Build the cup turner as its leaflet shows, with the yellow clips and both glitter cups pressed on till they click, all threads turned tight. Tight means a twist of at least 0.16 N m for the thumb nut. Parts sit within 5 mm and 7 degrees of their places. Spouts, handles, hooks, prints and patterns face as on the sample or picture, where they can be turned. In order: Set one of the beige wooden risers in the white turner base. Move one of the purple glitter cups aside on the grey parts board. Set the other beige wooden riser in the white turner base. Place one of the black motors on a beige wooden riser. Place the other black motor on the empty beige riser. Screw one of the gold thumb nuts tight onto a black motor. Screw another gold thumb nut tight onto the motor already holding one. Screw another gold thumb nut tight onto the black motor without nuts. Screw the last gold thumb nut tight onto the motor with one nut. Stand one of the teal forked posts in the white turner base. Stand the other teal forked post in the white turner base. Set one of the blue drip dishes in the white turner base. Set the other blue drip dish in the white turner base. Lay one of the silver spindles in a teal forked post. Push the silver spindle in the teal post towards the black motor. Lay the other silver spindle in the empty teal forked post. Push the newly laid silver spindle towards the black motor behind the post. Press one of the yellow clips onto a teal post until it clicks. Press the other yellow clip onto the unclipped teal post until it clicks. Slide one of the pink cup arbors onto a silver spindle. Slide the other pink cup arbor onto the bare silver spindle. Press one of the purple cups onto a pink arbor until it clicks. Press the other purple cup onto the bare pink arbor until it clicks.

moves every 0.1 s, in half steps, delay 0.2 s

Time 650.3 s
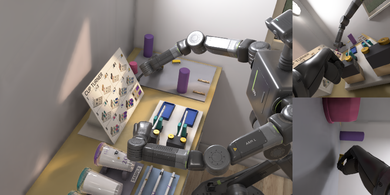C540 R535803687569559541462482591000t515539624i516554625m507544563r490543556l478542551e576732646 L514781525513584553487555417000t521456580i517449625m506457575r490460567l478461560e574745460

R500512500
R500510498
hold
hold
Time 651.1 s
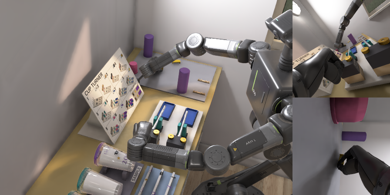C540 R535805687569559541462482591000t515540624i516554626m507544563r490543556l478542551e575734644 L514781524513584553487555417000t521456580i517449625m506457575r490460567l478461560e574746460

Rt500498500i499502500
Rt500497500i499502500
Rt500495501i499505500m500500501r500500501l500500501
Rt501493501m500500502r500499502l501498503
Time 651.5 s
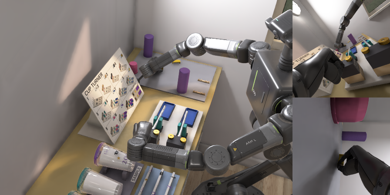C540 R535805687569559541462482591000t514538623i516556626m507545563r490543556l478542551e575734644 L514781525513584553487555417000t521456580i517449625m506457575r490460567l478461560e574746460

Rt501492501m500499507r500498506l501497504
Rt502492501i500502500m500500505r500499504l500499503
Rt502493501m500500503l501498503
Rt502494501m500500502r500500502l500500504
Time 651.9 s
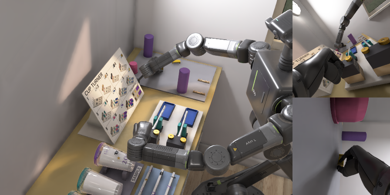C540 R535805687569559541462482591003t514534624i515561626m507544568r490541560l479539554e575734644 L514781525513584553487555417000t521456580i517449625m506457575r490460567l478461560e574746460

R499500498
R493488494t503494502m499500502r500500502
R488474491500500502500t503491501i499503500m499500502r500500502l501500502
R487468493496500507500t503486501i500509500m500500502r500500502l501500501
